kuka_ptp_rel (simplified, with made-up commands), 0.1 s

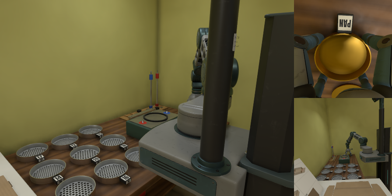R joints 84 -32 54 89 0 38 -103, 345 -508 27, -1 0 -100, 63 78 0, 116, tips 0 -68 157, 67 0 158, 0 68 158, -68 0 157. Torso joints 578. Base. Camera -235 576 478, 65 -72 -26, -74 -67 0

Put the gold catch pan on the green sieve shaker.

PTP_REL {A1 -0.09, A2 -0.62, A3 -3.27, A4 2.10, A5 -0.07, A6 1.18, A7 1.00}
GRIP(101.5)
